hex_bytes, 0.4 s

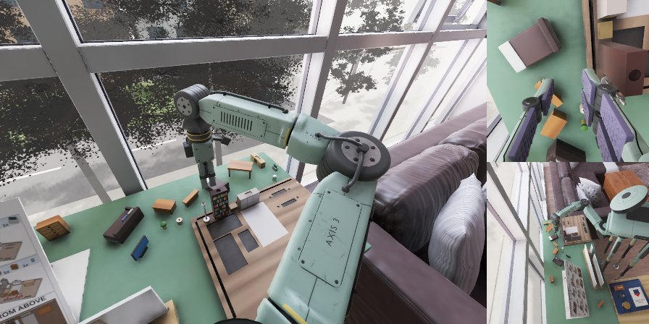R -118 398 442, 1 100 0, 35 0 -94, 34. Base. Head -4 37. Camera 532, 0 60 80, 100 0 0

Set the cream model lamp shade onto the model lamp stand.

3AE9958F180E7F0944B69800800800800800
